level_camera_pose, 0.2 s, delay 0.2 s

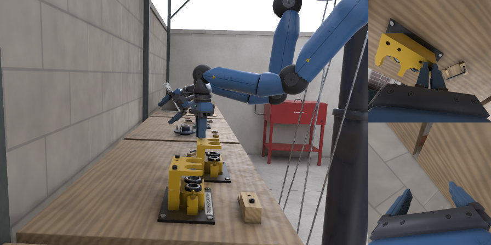R -78 178 1475, -71 66 24, 50 71 -49, 94. L 69 220 1182, 0 100 -1, -35 1 94, 11. Base. Camera 348, 0 15 99, 100 -3 0
R481544619429566524550571451094 L517555545500600499465501594011 B500500500

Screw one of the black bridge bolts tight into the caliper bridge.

L517555546500600500518500598026
